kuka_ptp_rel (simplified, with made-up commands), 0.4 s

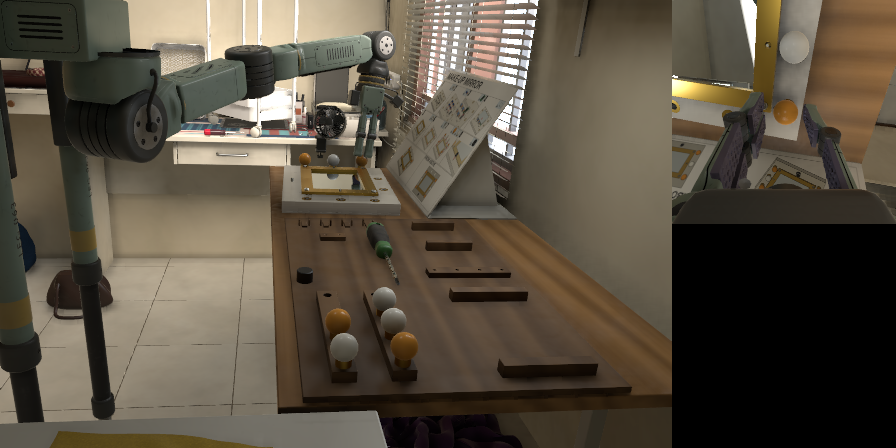R joints -67 99 89 34 81 108 25, 654 494 79, -11 -16 -98, -12 98 -15, 42. Torso joints 590. Base. Camera 492 -881 366, 7 94 -33, 100 -6 5

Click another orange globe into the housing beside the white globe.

PTP_REL {A1 -2.65, A2 0.69, A3 0.19, A4 7.67, A5 1.89, A6 -2.03, A7 16.88}
